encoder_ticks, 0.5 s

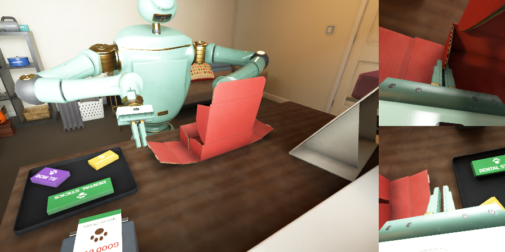R joints 90 55 -82 134 71 -106 109, 544 -222 76, 66 -7 -75, 0 -100 9, 8. L joints 102 43 -104 122 65 -89 117, 573 166 21, 61 1 -79, 2 -100 0, 3. Torso joints 168. Base. Camera 1082 -344 404, -78 43 -45, 48 88 0
3070,2677,1111,3572,2852,842,3293,8,3211,2540,863,3431,2786,1041,3379,3,168,0,0,2048

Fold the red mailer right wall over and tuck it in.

3031,2611,1093,3504,2805,884,3299,13,3199,2533,856,3422,2767,1040,3390,0,170,0,0,2048
